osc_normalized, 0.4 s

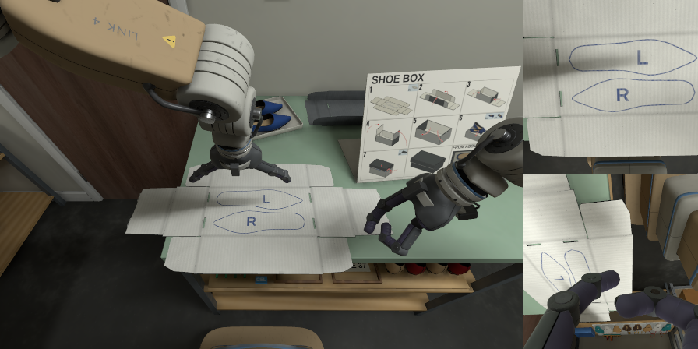R 312 -209 957, 5 44 -90, -99 15 2, 0, tips 0 0 146, 0 11 108. L 429 46 951, 24 1 -97, 0 -100 -1, 126, tips 0 101 127, 0 -102 129. Base. Head 0 50. Camera 98 -2 1371, 64 0 -77, 0 -100 0

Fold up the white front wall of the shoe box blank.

[-0.112, 0.067, -0.128, -0.011, 0.190, -0.399, 1.00, 0.000, 0.000, 0.000, 0.000, 0.000, 0.000, 0.198, -0.006, -0.541, 0.004, -0.131, -0.012, -1.00, 0.000, 0.000, 0.000, 0.000, 0.000, 0.000, 0.000, 0.000, 0.000, 0.000, 0.000]
